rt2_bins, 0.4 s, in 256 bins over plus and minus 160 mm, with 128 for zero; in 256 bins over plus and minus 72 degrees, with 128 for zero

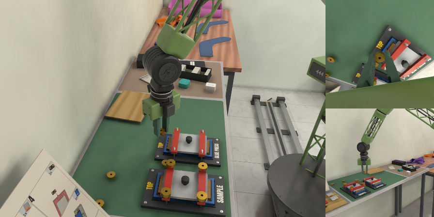R 901 16 889, 0 0 -100, -95 -33 0, 24. Base. Camera 1140 674 1470, -29 -77 -57, -94 34 0

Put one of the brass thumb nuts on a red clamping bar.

0 98 116 131 128 128 184 209 128 128 128
